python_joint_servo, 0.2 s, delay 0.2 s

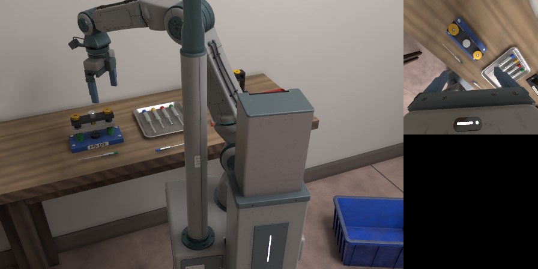R joints -63 18 -16 89 5 74 163, 375 382 205, 0 -1 -100, 90 -45 0, 110. Torso joints 351. Base. Camera -820 242 808, 82 -12 -56, -15 -99 -1
arm.servo_j([-1.102, 0.314, -0.282, 1.557, 0.084, 1.287, 2.842])
arm.gripper.move(0.110)
torso.move(0.351)
base.move(0.000, 0.000, 0.000)

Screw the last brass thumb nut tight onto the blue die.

arm.servo_j([-1.119, 0.284, -0.278, 1.559, 0.075, 1.318, 2.864])
